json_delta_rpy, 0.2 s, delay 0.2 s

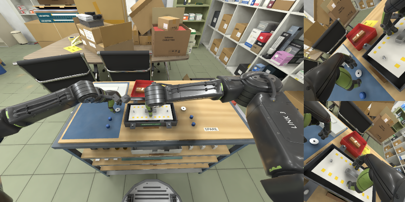R 455 8 65, -1 -1 -100, 100 4 -1, 49, tips 15 14 124, 23 82 124, 6 74 125, -10 40 62, -22 39 56. L 486 194 51, -1 -1 -100, -97 23 1, 42, tips 15 -18 124, 23 -75 125, 6 -75 125, -10 -40 66, -21 -39 60. Base. Head 0 46. Camera 103 1 498, 69 0 -72, 0 -100 0

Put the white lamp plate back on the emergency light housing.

{"right": {"position": {"x": 3.0, "y": -13.2, "z": 16.0}, "rotation": {"roll": -0.1, "pitch": 0.0, "yaw": 6.5}, "grip": 0.45, "ring": {"ring_x": 0.0, "ring_y": -0.1, "ring_z": 1.2}, "little": {"little_x": 0.3, "little_y": 0.0, "little_z": 1.5}}, "left": {"position": {"x": 0.1, "y": 0.3, "z": -0.1}, "grip": 0.44}}
